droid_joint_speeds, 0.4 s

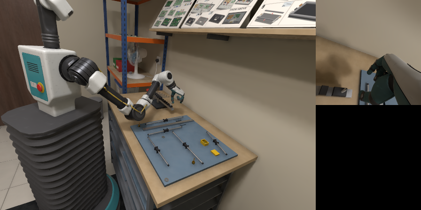R joints 35 26 93 -2 -95 46, 546 -464 121, 9 1 -100, 59 -81 4, 27, tips 15 17 125, 15 76 125, 6 44 74, -10 40 66, -21 40 59. Torso joints 329. Base. Camera -410 -762 542, 82 39 -42, 46 -88 9

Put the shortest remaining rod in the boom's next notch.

[-0.26, 0.51, -0.02, 0.25, -0.01, 0.72, 0.72, 0.000, 0.000, 0.000, 0.000, 0.000, 0.000, 0.000, 0.000, 0.000, 0.000, 0.000, 0.000, 0.000, 0.000, 0.000, 0.000, 0.000, 0.000, 0.000]
